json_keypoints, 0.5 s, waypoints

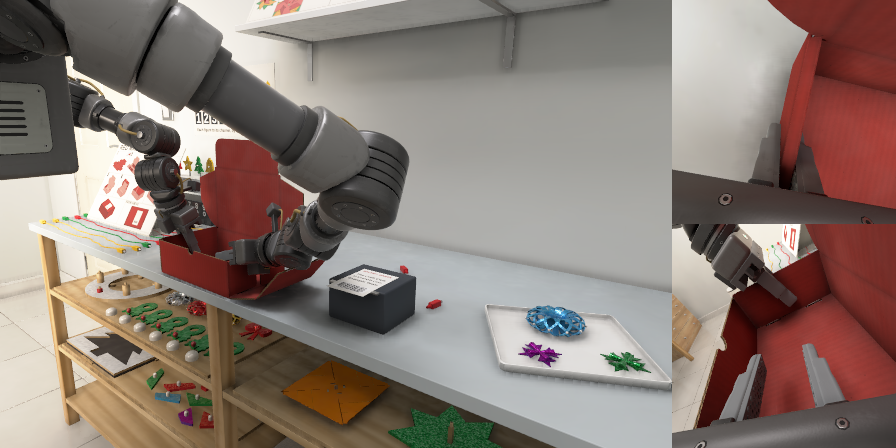R 511 -25 860, 11 95 -29, 96 -17 -21, 37. L 553 142 840, 37 -3 -93, -11 -99 -2, 8. Base. Camera -158 -707 1149, 83 51 -22, 52 -85 1
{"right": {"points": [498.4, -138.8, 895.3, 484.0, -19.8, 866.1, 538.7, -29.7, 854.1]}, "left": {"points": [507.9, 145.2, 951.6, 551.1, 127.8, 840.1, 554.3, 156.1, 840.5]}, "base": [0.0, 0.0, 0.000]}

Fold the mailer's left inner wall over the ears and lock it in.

{"right": {"points": [498.7, -138.0, 889.2, 483.8, -18.5, 862.0, 538.9, -28.3, 849.4]}, "left": {"points": [508.3, 140.0, 936.9, 551.6, 129.5, 824.6, 554.8, 157.0, 826.7]}, "base": [0.0, 0.0, -0.001]}
